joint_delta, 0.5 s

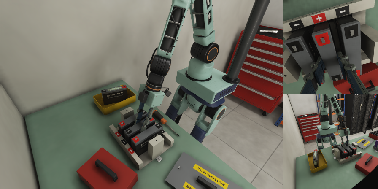R joints 4 21 17 128 -36 15 41, 485 81 101, 33 2 -94, -7 100 0, 33. Torso joints 402. Base. Camera 747 485 636, -44 -66 -61, -83 55 0

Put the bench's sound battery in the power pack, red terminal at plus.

R491502490504493493508515 B500500500
